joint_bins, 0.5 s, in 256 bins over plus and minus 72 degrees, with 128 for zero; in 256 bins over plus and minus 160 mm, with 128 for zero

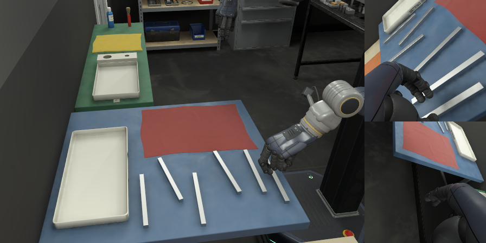R joints 88 70 -75 101 101 -84 -50, 394 -331 149, 0 0 -100, 51 86 0, 96, tips 15 -12 123, 24 105 124, 6 106 125, -10 40 66, -22 39 60. L joints 95 53 -86 103 53 -64 3, 446 396 46, 0 0 -100, -100 1 0, 23, tips 16 -28 124, 23 -66 125, 6 -67 124, -10 -40 66, -21 -39 59. Torso joints 607. Base. Camera 777 1003 630, -11 -82 -56, -99 14 0

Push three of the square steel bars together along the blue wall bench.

128 128 128 128 128 128 128 255 128 128 128 128 128 128 128 128 128 128 128 128 128 128 128 129 126 126 127 127 130 126 74 128 128 128 128 127 128 128 128 128 128 127 128 128 128 128 128 128 128 128
